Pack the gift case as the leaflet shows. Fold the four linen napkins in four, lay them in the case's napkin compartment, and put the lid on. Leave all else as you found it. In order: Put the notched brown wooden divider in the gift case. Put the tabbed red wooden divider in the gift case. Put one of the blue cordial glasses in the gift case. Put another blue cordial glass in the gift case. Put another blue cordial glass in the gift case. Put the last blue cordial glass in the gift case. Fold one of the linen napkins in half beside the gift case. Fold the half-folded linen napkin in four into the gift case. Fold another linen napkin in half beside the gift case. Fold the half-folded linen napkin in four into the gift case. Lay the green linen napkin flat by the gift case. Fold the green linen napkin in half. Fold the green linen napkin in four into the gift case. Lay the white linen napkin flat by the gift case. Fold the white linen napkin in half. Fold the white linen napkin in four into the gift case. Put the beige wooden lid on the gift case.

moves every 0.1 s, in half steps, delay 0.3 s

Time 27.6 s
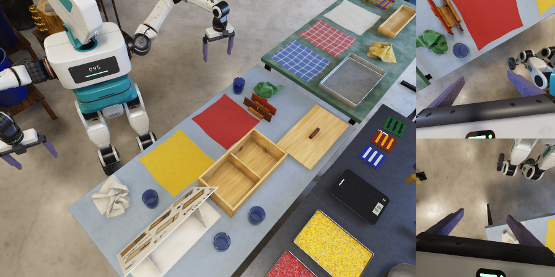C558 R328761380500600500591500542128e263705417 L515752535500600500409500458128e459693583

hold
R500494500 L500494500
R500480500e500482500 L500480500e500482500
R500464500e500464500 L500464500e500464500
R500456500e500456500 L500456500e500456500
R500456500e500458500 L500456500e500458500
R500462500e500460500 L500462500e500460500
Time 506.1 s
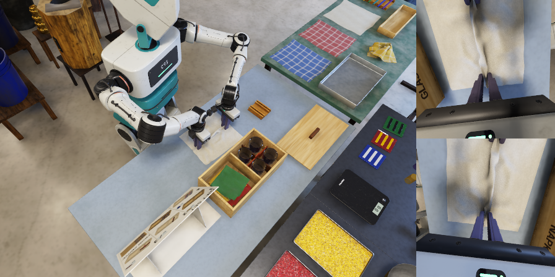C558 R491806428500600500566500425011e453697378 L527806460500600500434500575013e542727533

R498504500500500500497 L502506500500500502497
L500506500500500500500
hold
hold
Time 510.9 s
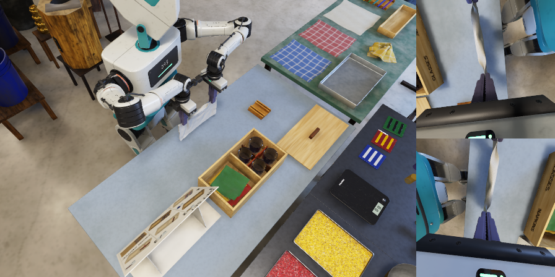C558 R474770438500600499571500429002e439674379 L509770473500600500430500571002e543710539

R504512496502500502500 L504512496
R507520493502500504500 L505520493502500502500
R509524491504500504500 L509524493502498504500
R511526491504500502500 L511528491504498504500
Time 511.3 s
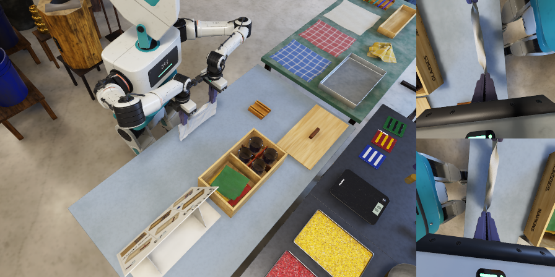C558 R475770438500600500571500429002e439675378 L509771473499600501430499571002e543711538

R511528489504500502500 L511528489504500504500
R513528487 L513528487
R516526484502500502500e508514497 L517526486
R516526484 L516526484500500502500
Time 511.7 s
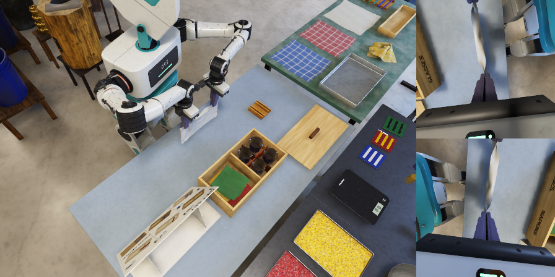C558 R477776436497600503571504429002e441680376 L511776471497600504429495570002e543714537

R518526484502500502500 L516526482502500502500
R518526484 L516524482
R518524482 L516524484
R516524482500500500500 L518524484500500502500
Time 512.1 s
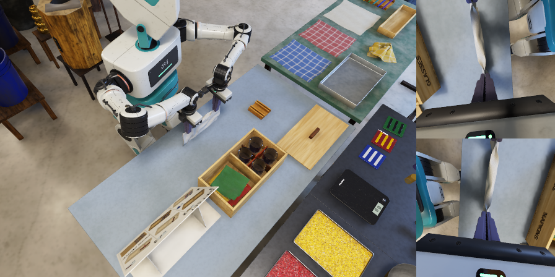C558 R480782433495600505570506429002e442684375 L514782468495600505429493571002e543717534

R516524484502500502500 L518524484
R518524482 L516524482
R518524482 L516524482502500500500
R518524484500500500500 L518524482e498504482
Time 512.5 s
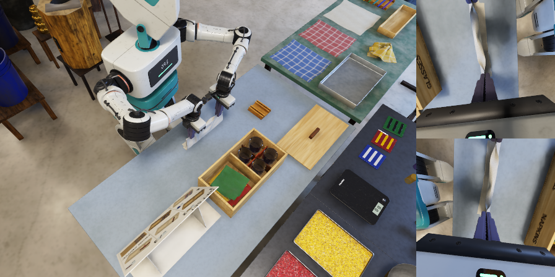C558 R484787429495600506570508429002e443688374 L518787464494600506430492571002e543720532

R518524482 L518524482500500502500
R518524482502500502500 L518522482500500502500
R518522482 L518522482502500502500
R518522482502500502500 L518522482502500502500
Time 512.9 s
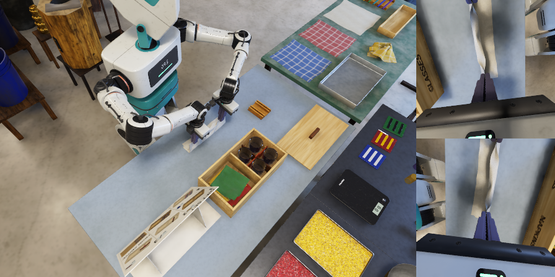C558 R488792425494600507570509429002e445692373 L522793460493600507430490571002e543721528

R518522482502500502500 L518522484
R518522482502500502500 L518522482502500502500
R518522482502500502500 L520522482
R520520480 L520520480
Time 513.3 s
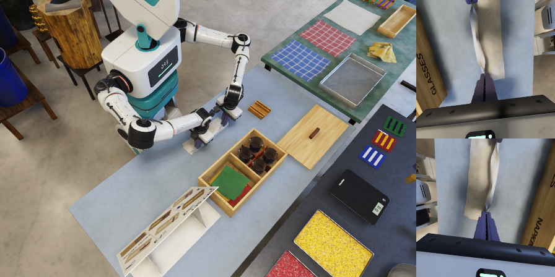C558 R492798421492599508570512430002e446697373 L526797456491599508430488570002e542724524

R522516480 L520518480500500500500
R520514482500500500500 L518514480
R516512484 L518510484
R513508487 L515508486
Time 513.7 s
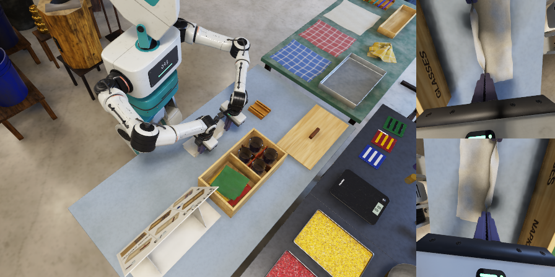C558 R496802417491599510570513430002e448701373 L530802452490599510430486570002e540726519

R509504491 L509506491
R506502495 L504502496
L502500498
hold
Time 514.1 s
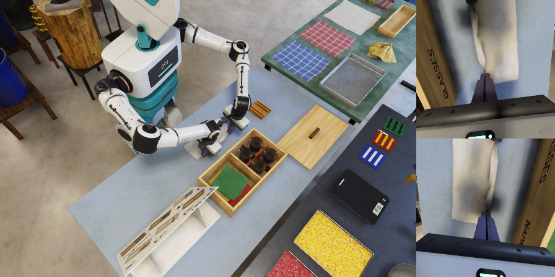C558 R500804414491599510570514430002e449703373 L534804449490599510430486570002e540727517

hold
R500498500500500502520 L500500500502500502520
hold
L500500500500500500500
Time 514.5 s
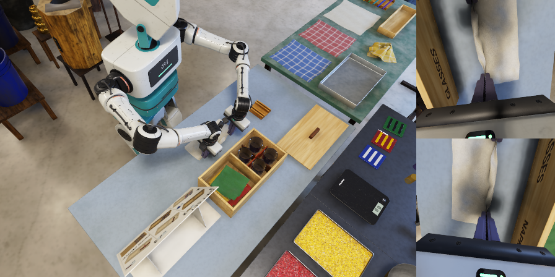C558 R500805414491599510570513430002e449703373 L534804448490599510430486570002e540727516

R500502500
hold
hold
hold
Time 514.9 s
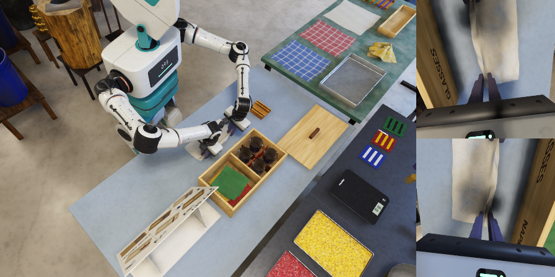C558 R500804414490599510570514430022e449704373 L534804448490599510430486570022e539727516

hold
R505490493500498498500 L502494496498500498500
R511480489497498494500 L507488491
R515472486493500493500e496474502 L511480489496500496500
R513466487491500493500e496468504 L513476487493500495500
R508456495491496491500e490462503 L513470491493500493500
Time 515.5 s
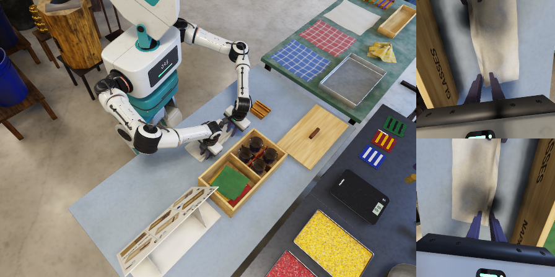C558 R501803413491599510570513430022e448702373 L534804448491599509430487570022e540727516

R502454504489492489500 L512466497493500493500e508474515
R501464512491488493500 L509464505491500491500
R502476518498482496500 L509464511491500491500
R502486520500478500500 L512470515
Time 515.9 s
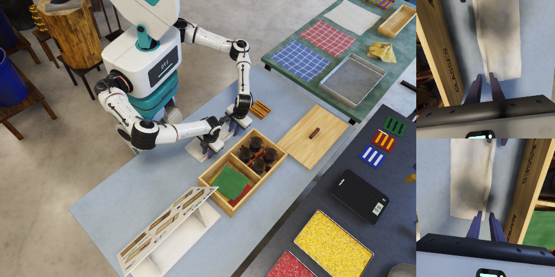C558 R503795411498600503572504431022e447694374 L537798446495600505430493571022e541723518

R502492520500478500500 L512474519498498498500
R504494522500480500500 L515476525
R504494524500480500500 L517476528
R504494522500478500500 L517478528
